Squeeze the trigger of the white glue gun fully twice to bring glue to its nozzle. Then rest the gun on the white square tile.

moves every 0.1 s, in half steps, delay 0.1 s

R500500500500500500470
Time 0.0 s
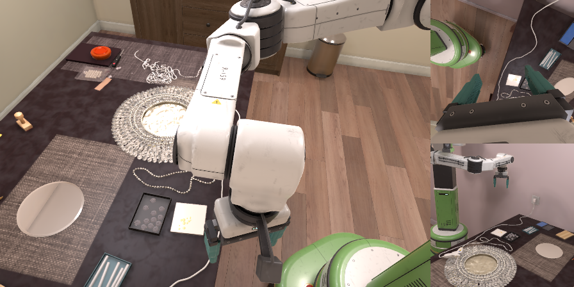C548 R523617300499600498404499471094e529563383

R502502510499504502500
R503508526496508503500
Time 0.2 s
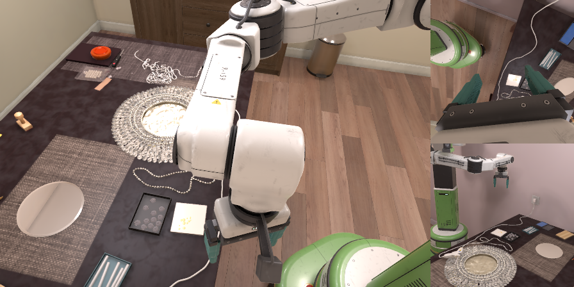C548 R524618300499600498404498472094e529563384

R502514548494512504500
R503520564492518503500
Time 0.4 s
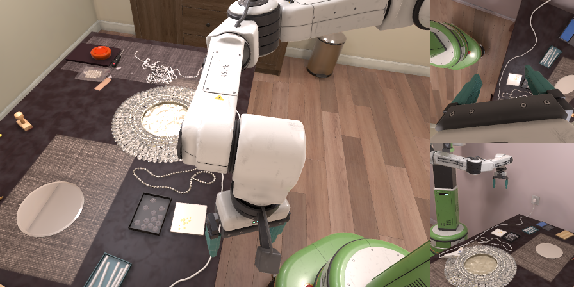C548 R524619305497600496403496476094e528565390

R505524583489520504500
R504528598489520504500
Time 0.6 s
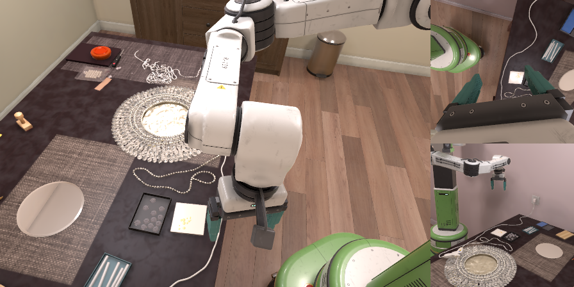C548 R524622313495600492402494483084e527568400

R506532608491520504500
R506534608491520504500e522538625
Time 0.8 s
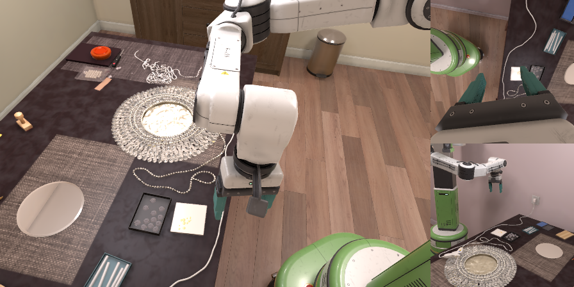C548 R525625324493599489401492491066e528571413

R506534608491520504500e532540624
R506532608491522504500
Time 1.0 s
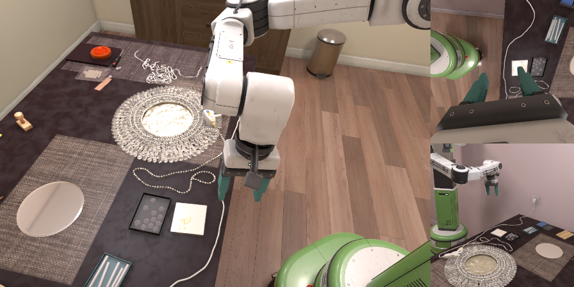C548 R525629336490599486401490498064e531575427

R506532608491522504500
R505532610491520504500
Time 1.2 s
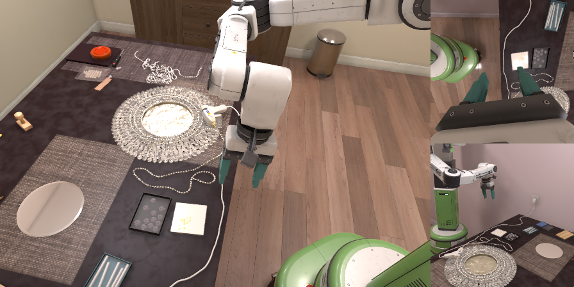C548 R526632347487598483401488507064e536578439

R505534610491520504500
R506534608491520504500
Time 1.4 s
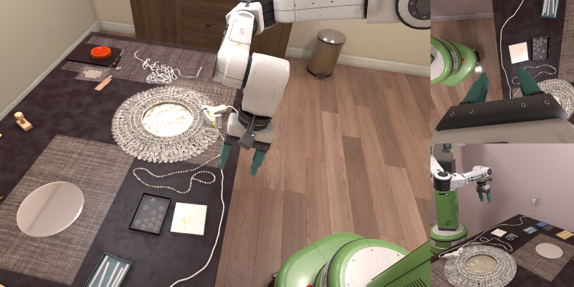C548 R526636359484597481402487514064e544581452

R506534608491520504500
R503532609491520504500
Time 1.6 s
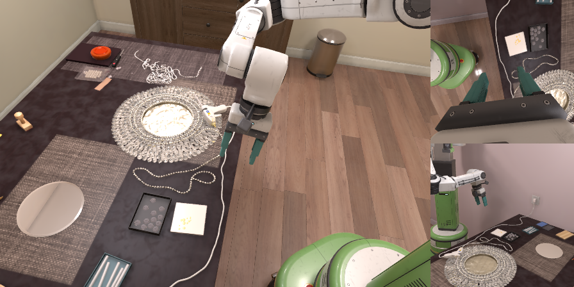C548 R527639370481596479404486522064e554584464

R503532609491520504500
R503534609491520504500e624518583
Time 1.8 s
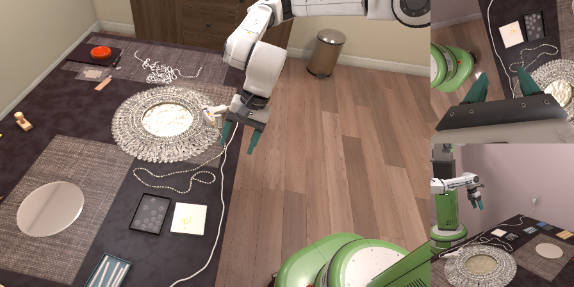C548 R527643381478595477406485529064e566585474

R503534609491520504500
R505534610491520504500
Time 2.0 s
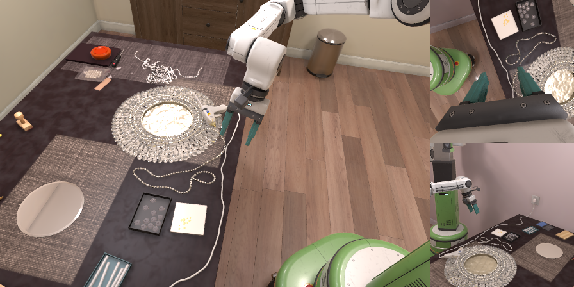C548 R527646393474593475408485537064e579587482

R505534610491522504500
R502534611491522504500
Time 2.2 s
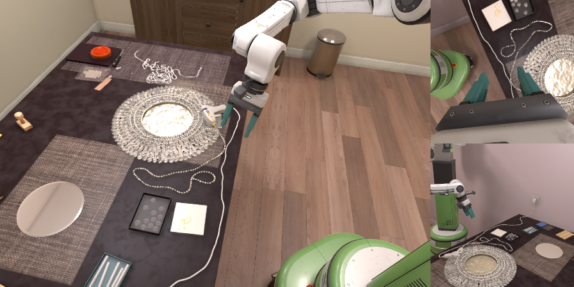C548 R528650404471592474412484544064e592587487

R502536611491520504500
R502536611491520504500
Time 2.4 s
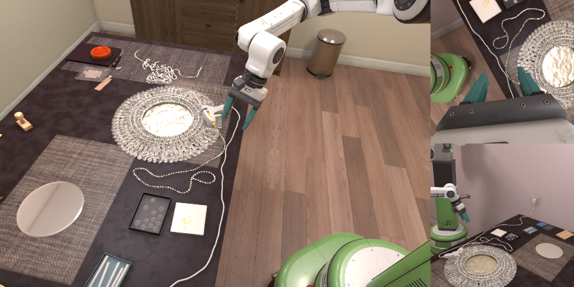C548 R528654416467591473416485551064e604587490

R503536609490520506500
R503536609488520505500
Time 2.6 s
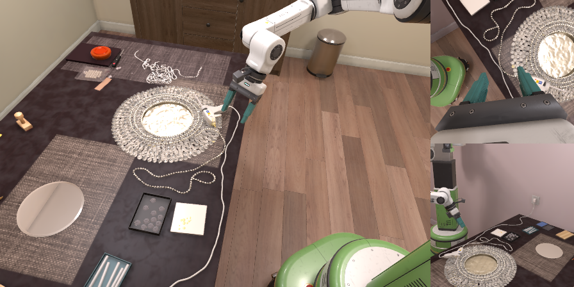C548 R528658427463589472420485558064e614586491

R503538609489520504500
R501538608491520504500e565516491
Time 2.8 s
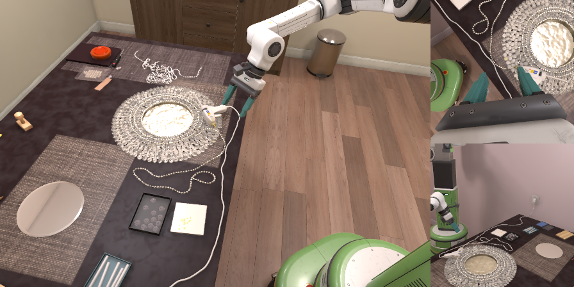C548 R529662439460587472425487564064e622586491

R499538603491520504500
R498538597490522506500
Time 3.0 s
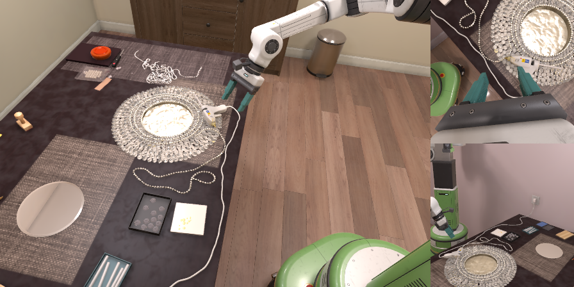C548 R529666450457586472430488570064e629589490

R497536586490522506500
R495534572491520504500
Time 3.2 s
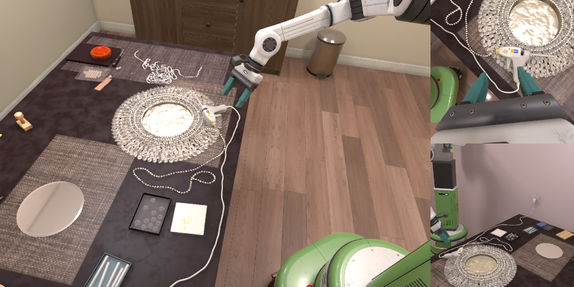C548 R528670459453583472436489576064e633592488

R493528553491518504500
R492524534494516504500
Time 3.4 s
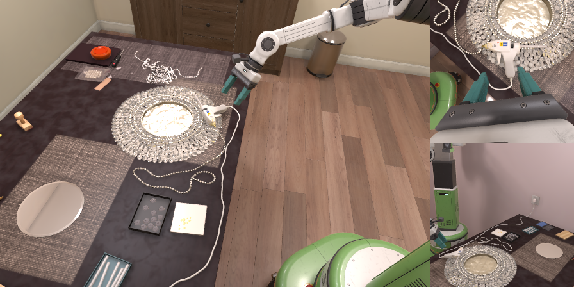C548 R528673465450582472441491580064e634595486

R494516517496510503500
hold
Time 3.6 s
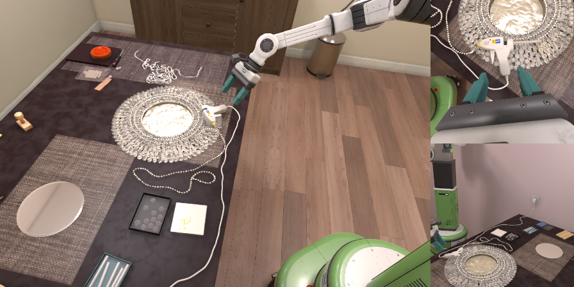C548 R527675468448581473445492583064e634597485

hold
hold
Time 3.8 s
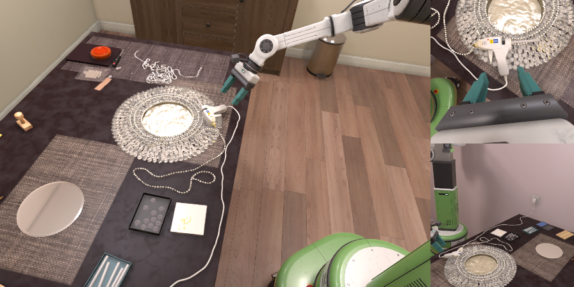C548 R527675468447581473445491583064e635598484

hold
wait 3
R493508492500502500500
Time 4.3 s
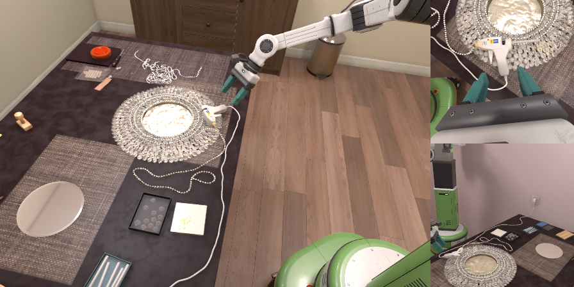C548 R527675468447581473445491583064e635598484

R487518487
R480528481
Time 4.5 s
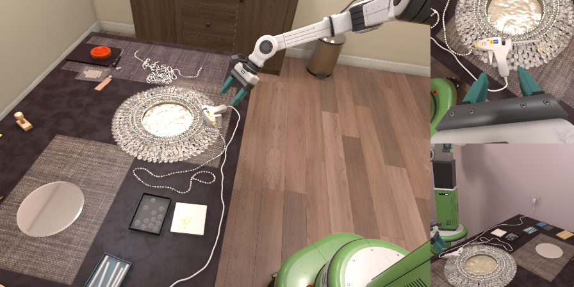C548 R525677466447581474446491583064e633599484

R480532481
R479534480498500499500
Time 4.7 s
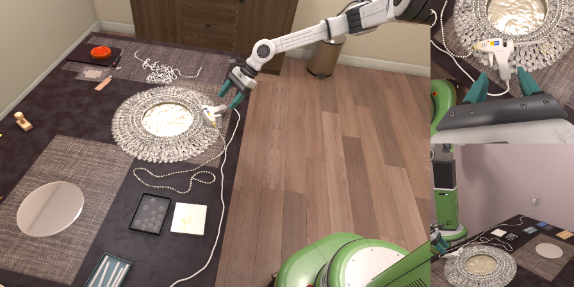C548 R523680464447581474446491583064e630601483

R480532483
R482526486500502500500
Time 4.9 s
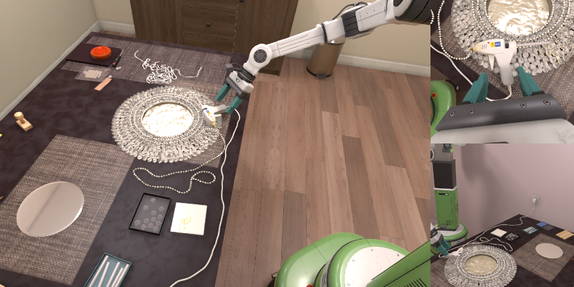C548 R521684463448581473445492583064e627603482

R485522490
R488516492
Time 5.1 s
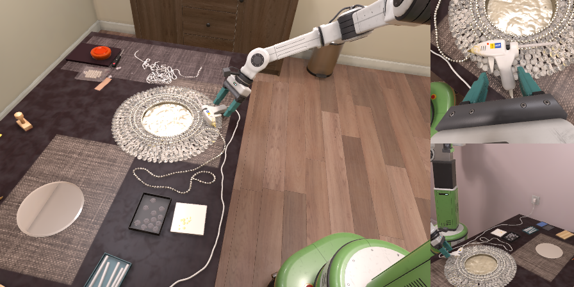C548 R519686461447581474446492584064e625605481

R491512495
R496506498
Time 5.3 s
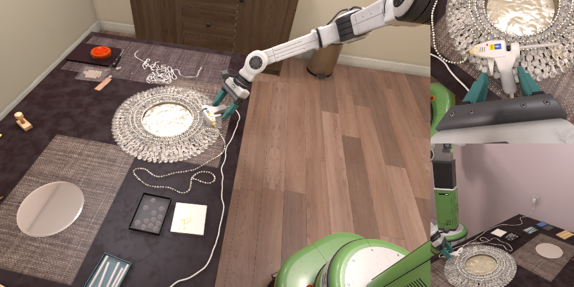C548 R518688461447581474446492584064e624606481

hold
R500500500
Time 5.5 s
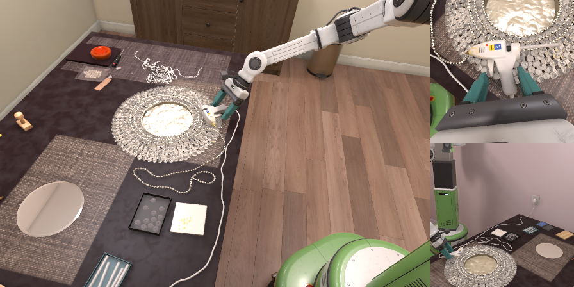C548 R518688461447581474446492584064e624606481

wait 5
R501500503
hold
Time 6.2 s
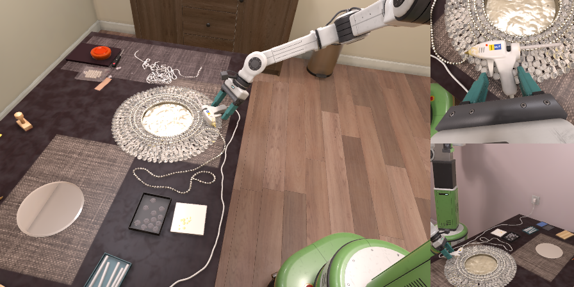C548 R518688461447581474446492584064e624606481

hold
hold
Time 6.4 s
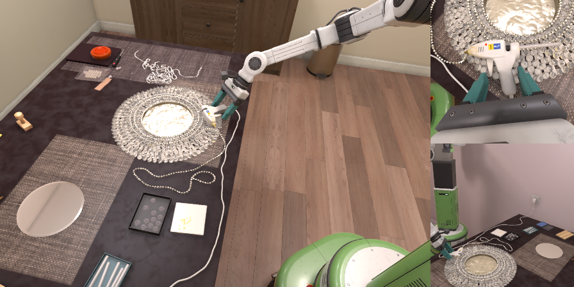C548 R518688461447581474446492584064e624606481

R501498498500500500461
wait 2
R500500500
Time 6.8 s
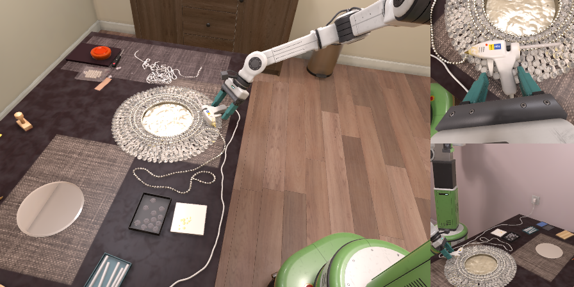C548 R518688461447581474446492584056e624606481

hold
hold
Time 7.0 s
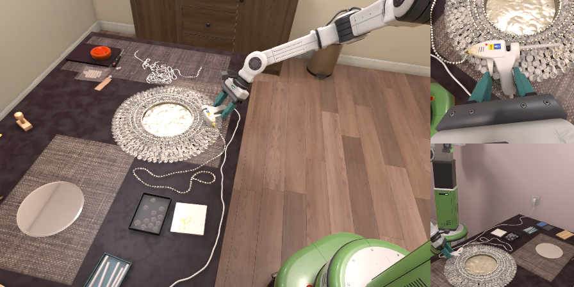C548 R518688461447581474446492584043e624606481

hold
hold
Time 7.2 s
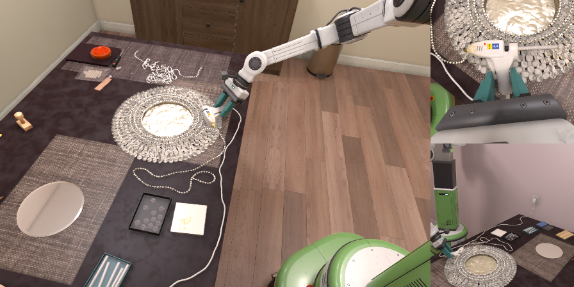C548 R518688461447581474446492584035e624606481

hold
hold
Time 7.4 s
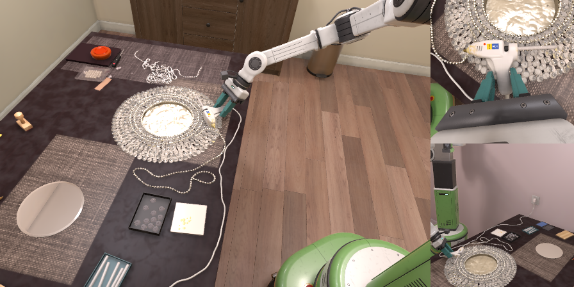C548 R518688461447581474446492584035e624606481

R500500500500500500521
hold
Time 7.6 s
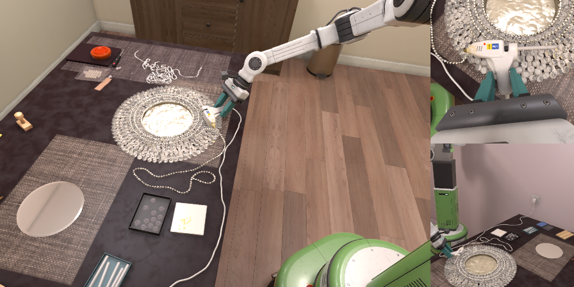C548 R518688461447581474446492584035e624606481

hold
hold
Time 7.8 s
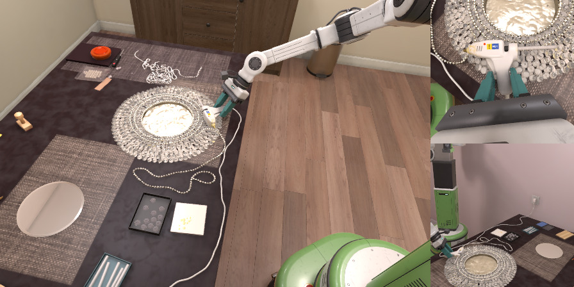C548 R518688461447581474446492584038e624606481

hold
hold
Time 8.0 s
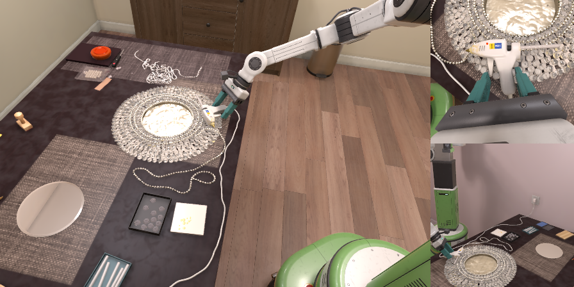C548 R518688461447581474446492584056e624606481

R500498500500500500469
hold
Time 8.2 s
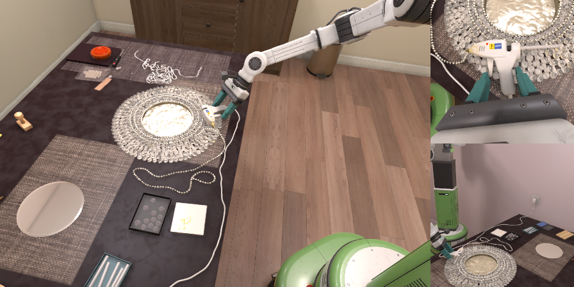C548 R518688461447581474446492584056e624606481

hold
hold
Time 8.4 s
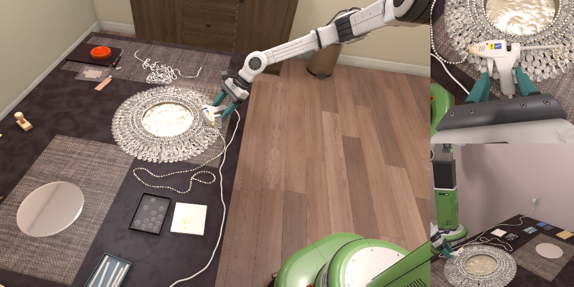C548 R518688461447581474446492584054e624606481

hold
hold
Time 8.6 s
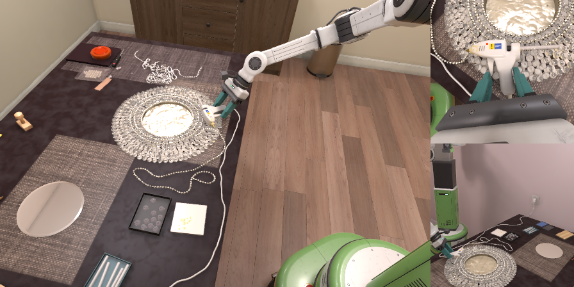C548 R518688461447581474446492584041e624606481

hold
hold
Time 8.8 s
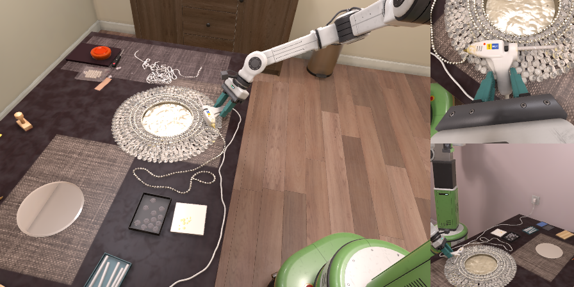C548 R518688461447581474446492584035e624606481

hold
hold
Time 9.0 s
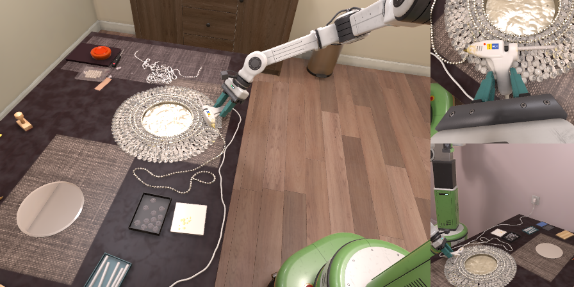C548 R518688461447581474446492584035e624606481

R500500500500500500520
hold
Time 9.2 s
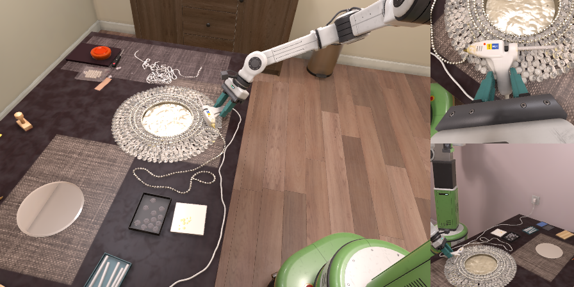C548 R518688461447581474446492584035e624606481

hold
hold
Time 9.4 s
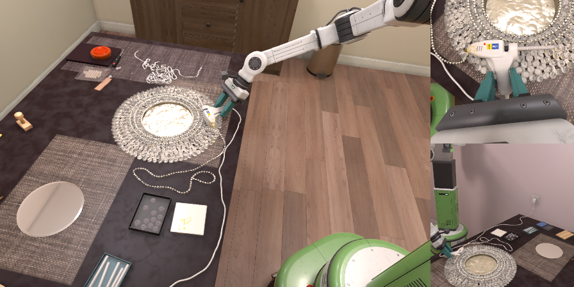C548 R518688461447581474446492584038e624606481

hold
hold
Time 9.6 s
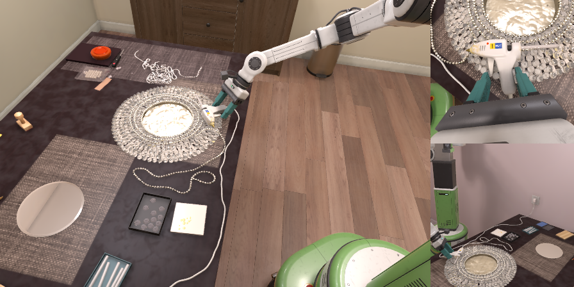C548 R518688461447581474446492584055e624606481

R504500502
R507500504
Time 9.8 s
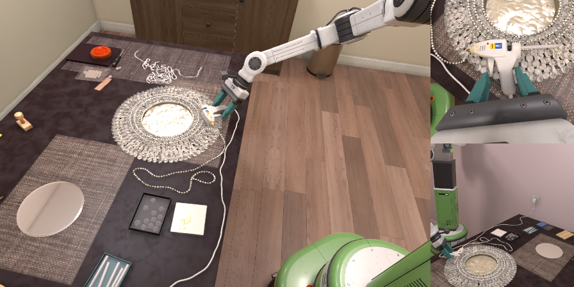C548 R518688461447581474446492584055e624606481

R510502507
R511502510
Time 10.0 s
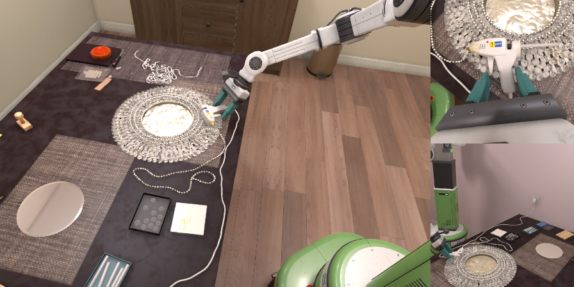C548 R519688462447581474446492584055e625606480

R509502513500498500500
R504500513
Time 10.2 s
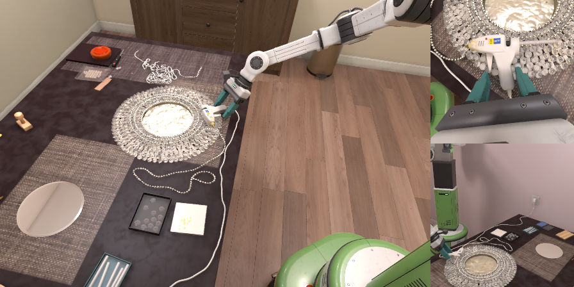C548 R520688463447581474446492584055e626606480

R499500511
hold
